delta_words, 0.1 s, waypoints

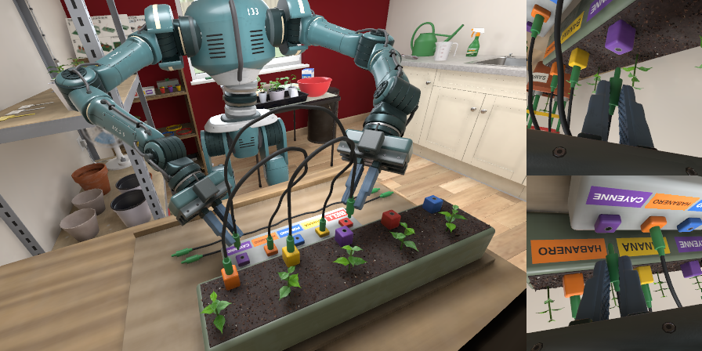R -86 326 338, 59 65 -47, 64 -2 77, 11. L 132 262 340, -49 64 -59, 76 -1 -65, 11. Base. Camera 440, -4 51 86, 100 9 0

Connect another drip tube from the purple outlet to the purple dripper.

R right 5 down 6 near 4 tipnear 1 close 11 L left 7 down 6 near 5 tipaway 0 close 11 B500500500
